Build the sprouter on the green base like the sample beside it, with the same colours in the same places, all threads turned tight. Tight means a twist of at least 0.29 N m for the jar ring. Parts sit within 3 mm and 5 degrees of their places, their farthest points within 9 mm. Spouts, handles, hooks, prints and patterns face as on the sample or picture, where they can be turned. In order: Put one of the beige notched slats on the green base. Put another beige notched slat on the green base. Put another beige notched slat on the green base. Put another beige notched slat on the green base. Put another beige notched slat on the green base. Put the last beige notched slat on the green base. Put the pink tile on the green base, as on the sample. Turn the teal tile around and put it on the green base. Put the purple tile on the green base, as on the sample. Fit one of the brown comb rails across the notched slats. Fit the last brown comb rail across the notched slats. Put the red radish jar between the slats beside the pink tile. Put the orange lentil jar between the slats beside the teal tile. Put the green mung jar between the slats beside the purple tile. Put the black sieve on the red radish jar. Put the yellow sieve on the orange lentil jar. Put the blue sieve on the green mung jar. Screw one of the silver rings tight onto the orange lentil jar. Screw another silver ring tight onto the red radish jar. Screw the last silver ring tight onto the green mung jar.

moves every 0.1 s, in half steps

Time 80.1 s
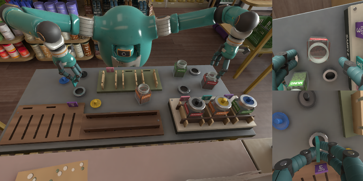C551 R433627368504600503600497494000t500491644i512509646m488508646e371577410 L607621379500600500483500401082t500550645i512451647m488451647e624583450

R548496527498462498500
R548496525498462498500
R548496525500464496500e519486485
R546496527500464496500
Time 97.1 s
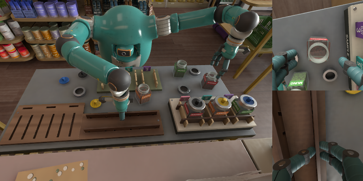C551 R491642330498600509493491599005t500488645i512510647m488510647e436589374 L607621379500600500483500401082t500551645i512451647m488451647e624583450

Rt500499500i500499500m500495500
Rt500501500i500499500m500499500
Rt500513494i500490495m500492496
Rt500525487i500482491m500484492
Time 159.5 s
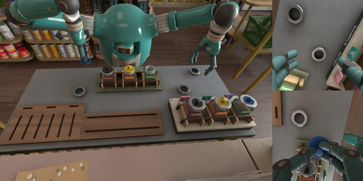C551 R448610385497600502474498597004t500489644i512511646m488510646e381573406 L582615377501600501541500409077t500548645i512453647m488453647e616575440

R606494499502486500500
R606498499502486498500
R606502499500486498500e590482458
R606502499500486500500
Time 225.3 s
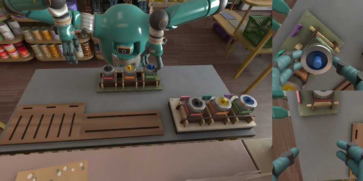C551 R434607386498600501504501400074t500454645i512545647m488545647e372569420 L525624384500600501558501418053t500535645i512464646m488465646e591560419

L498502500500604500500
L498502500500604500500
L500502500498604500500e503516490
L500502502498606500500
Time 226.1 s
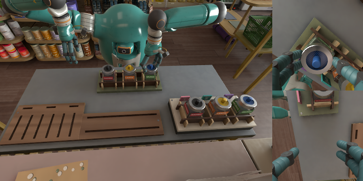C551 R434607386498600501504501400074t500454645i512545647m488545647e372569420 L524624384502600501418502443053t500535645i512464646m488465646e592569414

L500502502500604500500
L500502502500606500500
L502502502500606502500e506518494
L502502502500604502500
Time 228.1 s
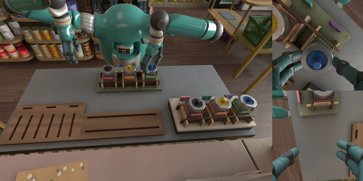C551 R434607386498600501504501400074t500454645i512545647m488545647e372569420 L525624384499600500576501565053t500535645i512464646m488465646e594586406

L500502500500518500500
L502502500500514500500
hold
hold
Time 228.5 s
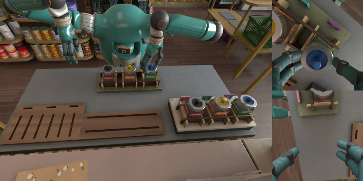C551 R434607386498600501504501400074t500454645i512545647m488545647e372569420 L525624384500600499580501560053t500535645i512463647m488466646e594586406

L500502500502512500500
L502502500500518500500
L502502500500514500500
Li500530492m500526493
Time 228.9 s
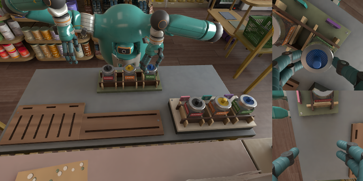C551 R434607386498600501504501400074t500454645i512545647m488545647e372569420 L525624384499600499584501554053t500535645i512463647m488466646e595587406

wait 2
Lt500483496i500516497m500513497
Lt500500501i500500501m500501500
Lt500502500i500499500m500499500
Lt500503500i500498500m500498500
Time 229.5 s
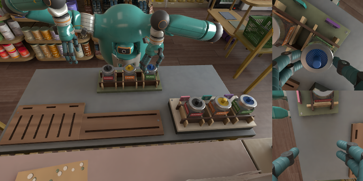C551 R434607386498600501504501400074t500454645i512545647m488545647e372569420 L526624384499600500585501553057t500537645i512461647m488464646e595587406

Lt500503499i500497499m500497500
Lt500508500i500493500m500492500
Lt500511500i500489500m500486500
Li500493500m500489500
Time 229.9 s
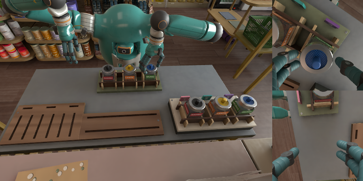C551 R434607386498600501504501400074t500454645i512545647m488545647e372569420 L526625384499600500585501553075t500545645i512453647m488455647e595587406

Li500497500m500494500
Lm500499500
L498486500
L498464500e494474504
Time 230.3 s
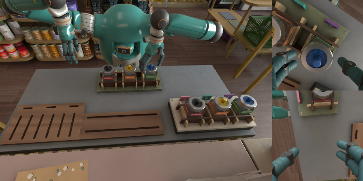C551 R434607386498600501504501400074t500454645i512545647m488545647e372569420 L525622384499600500585501553080t500549645i512451647m488451647e594586406

L506446504500494500500e499468512
L518440507500484500500
L529446510500476500500
L535456514500470500500
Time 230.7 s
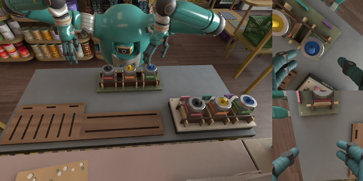C551 R434607386498600501504501400074t500454645i512545647m488545647e372569420 L530610386499600499577501564080t500549645i512451647m488451647e595580409

L539464516502466500500e524476533
L541468516502464498500e527466542
L541470516500464498500e525468543
L539470516500464500500e525476541
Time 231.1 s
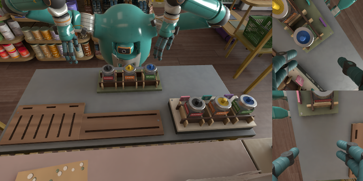C551 R434607386498600501504501400074t500454645i512545647m488545647e372569420 L539603389500600500557500582080t500549645i512451647m488451647e601574418

L537478514502466500500e522480539
L533488512502470500500e520484537
L523496509500480500500
L510500505
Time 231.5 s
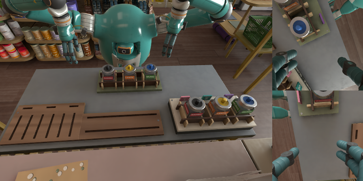C551 R434607386498600501504501400074t500454645i512545647m488545647e372569420 L545601391500600500541500591080t500549645i512451647m488451647e605571425

hold
hold
hold
hold
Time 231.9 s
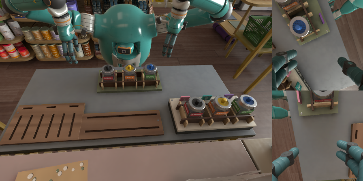C551 R434607386498600501504501400074t500454645i512545647m488545647e372569420 L545601392500600500541500591080t500549645i512451647m488451647e605571426

hold
hold
hold
hold
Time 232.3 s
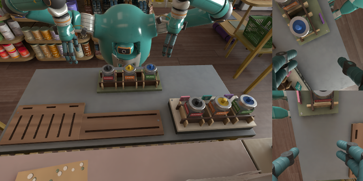C551 R434607386498600501504501400074t500454645i512545647m488545647e372569420 L545601392500600500541500591080t500549645i512451647m488451647e605571425

done
